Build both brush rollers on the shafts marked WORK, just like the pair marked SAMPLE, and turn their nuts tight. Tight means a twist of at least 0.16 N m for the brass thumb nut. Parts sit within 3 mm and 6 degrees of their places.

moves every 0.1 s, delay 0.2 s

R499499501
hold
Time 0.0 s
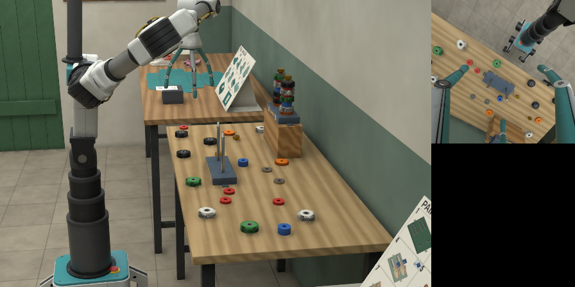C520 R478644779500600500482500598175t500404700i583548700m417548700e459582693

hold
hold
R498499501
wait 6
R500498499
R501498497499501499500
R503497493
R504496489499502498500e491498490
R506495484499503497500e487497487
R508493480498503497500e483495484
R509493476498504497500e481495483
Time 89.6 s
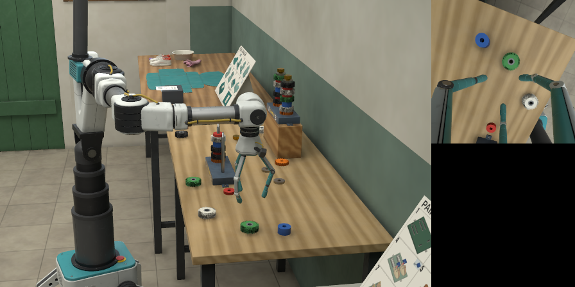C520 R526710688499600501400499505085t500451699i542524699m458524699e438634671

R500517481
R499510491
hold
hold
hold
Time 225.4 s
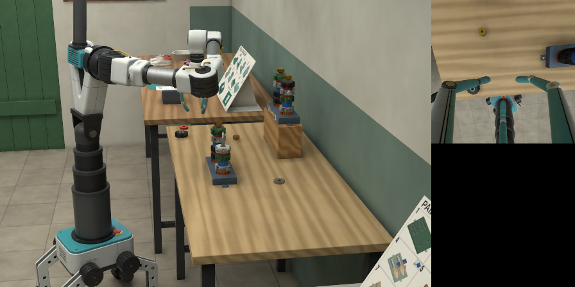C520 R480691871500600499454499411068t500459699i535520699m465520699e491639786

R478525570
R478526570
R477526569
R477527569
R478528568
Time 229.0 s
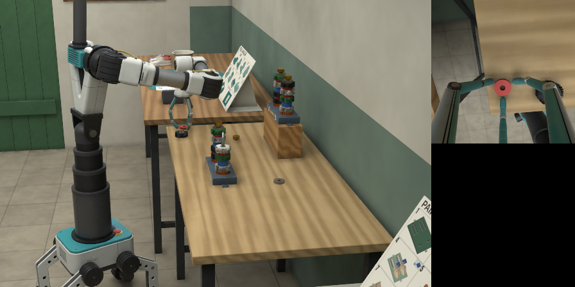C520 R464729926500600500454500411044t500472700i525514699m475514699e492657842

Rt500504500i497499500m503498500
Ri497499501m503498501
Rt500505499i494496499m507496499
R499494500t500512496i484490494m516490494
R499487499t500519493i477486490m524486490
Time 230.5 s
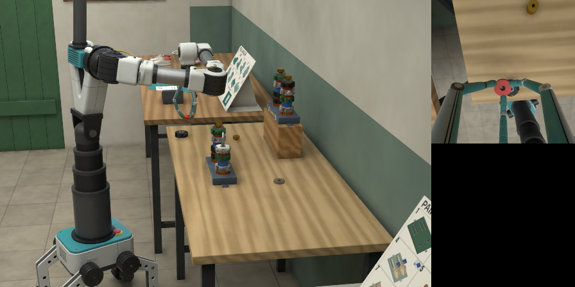C520 R471707901500600501454501411033t500477698i519512698m481512699e497646816

R517470435
R518470435
R517470435t500517495m521485492
R518470434
R518470434
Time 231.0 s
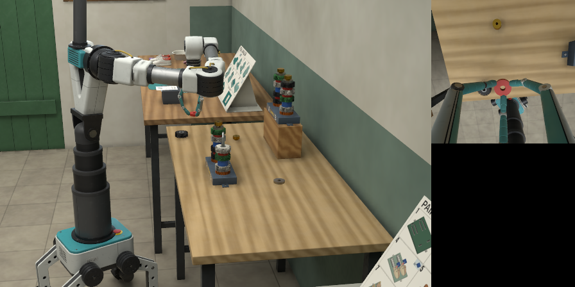C520 R479696875500600501454501411033t500477698i519512698m481512699e492640789

R517470434
R518471434
R518473434
R518476433
R518479432
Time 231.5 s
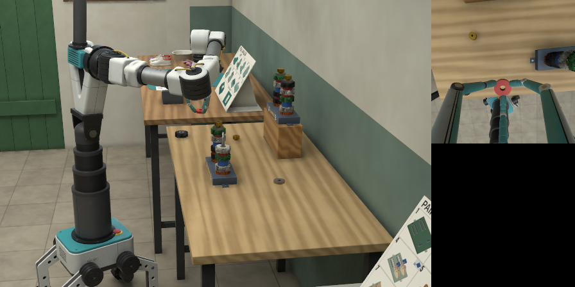C520 R486685849500600501454501411033t500477698i519512698m481511699e478635763

R518482431
R519485430
R519488430i480485492m521485491
R519490430
R519493430e451498467
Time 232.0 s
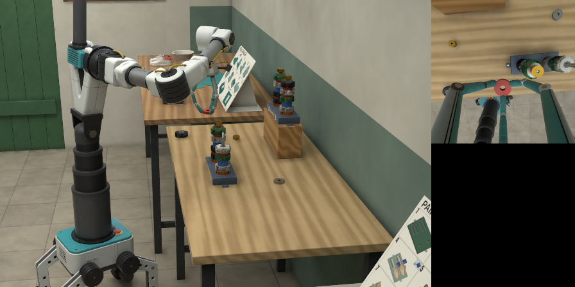C520 R495678819500600500454500411033t500476698i519511698m481511699e459632744

R519496429
R519499429
R519501430
R517501436
R515501444
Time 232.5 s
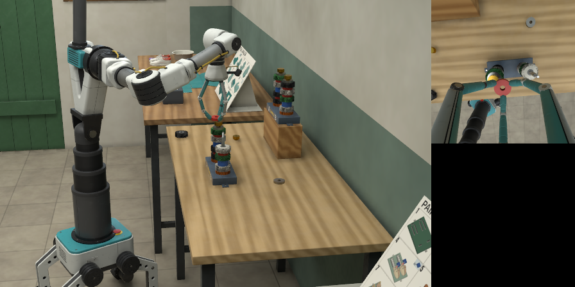C520 R502677794500600501454500411033t500476698i519511698m481511699e442630734

R511501457
R507500470
R503499483
hold
hold
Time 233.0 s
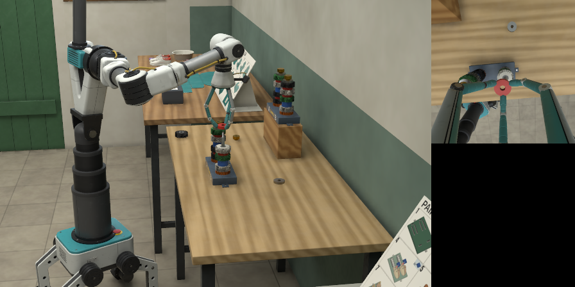C520 R507678777500600500454500411033t500476698i519511698m481511699e435629731

hold
hold
R497504500
R497509500e495502498
R497516500e495503498
R498520500t500517495m520484491e493503497
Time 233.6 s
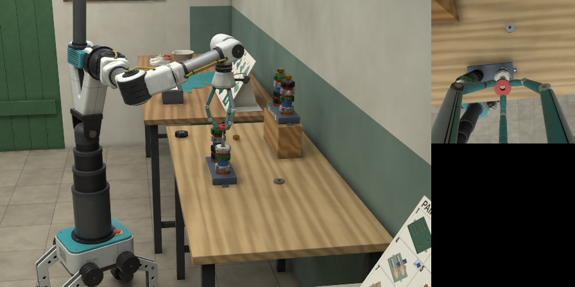C520 R507679776500600500454500411033t500476698i519511698m481511699e434629730

R498524500e494501498
R498526500e494501498
R498527501e495501498
R498526501e495501498
R498521501
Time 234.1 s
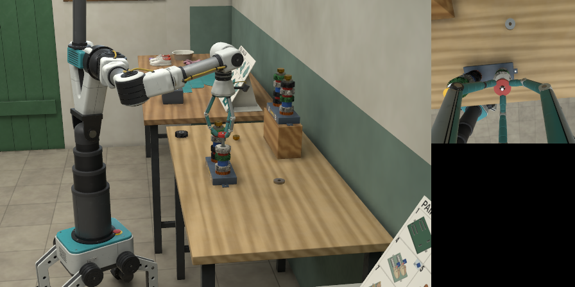C520 R507689776500600500454500411033t500476699i519511698m481510698e432630730

R498515500
R499508500
hold
hold
hold
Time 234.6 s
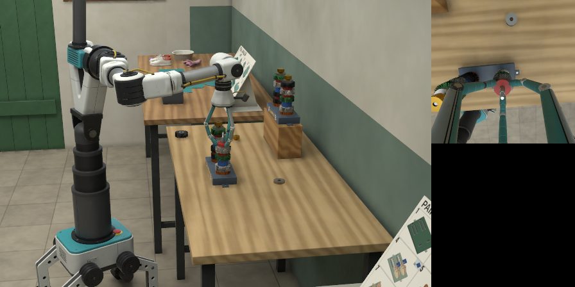C520 R507695776500600500454500411033t500476699i519511698m481510698e431630729

hold
Rt500509498i490492497m510492497
R498497501t500501500i500500501m500500501
Rt500499500i501501500m499500500
R498495501t500499500m499500500
R499491500t500498500i501500499m499500499
R499484500t500498500i502501500m498501500
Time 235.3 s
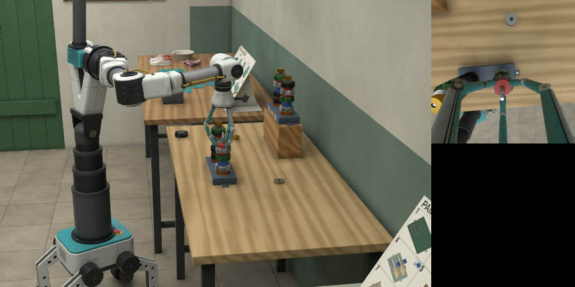C520 R507695776500600500454500411037t500474699i521512699m479512699e431630729

R499473501t500491500i509505500m492505500
R498464503t500486500i513508500m487508500
R497462511t500483500i516509500m484510500
R495465521t500487500i513508500m487508500
R492472537i508505501e522504508
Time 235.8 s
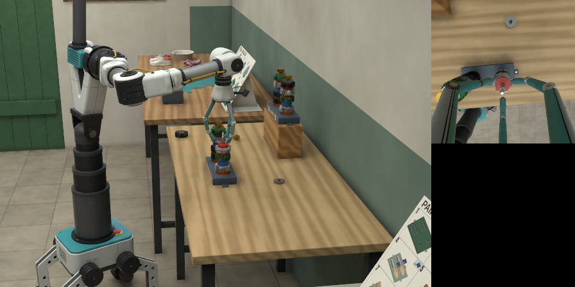C520 R507687776500600500454500411063t500461699i532518699m468518699e432629730

R489477550
R487484562
R486488570
R484493574
R484496576
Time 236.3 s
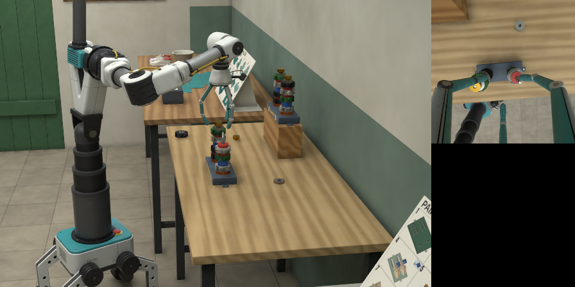C520 R504677793501600500454500411085t500451699i543525700m458524699e444630735

R483499575
R482501575
R479505574
R477509574
R475513572e543506544
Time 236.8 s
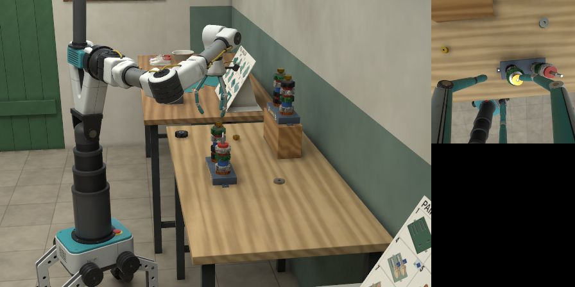C520 R498677822500600499454500411085t500451699i543525700m458524699e464632748

R474517571e540506545
R472521568e537506548
R470524566e534508548
R468528564
R467531562
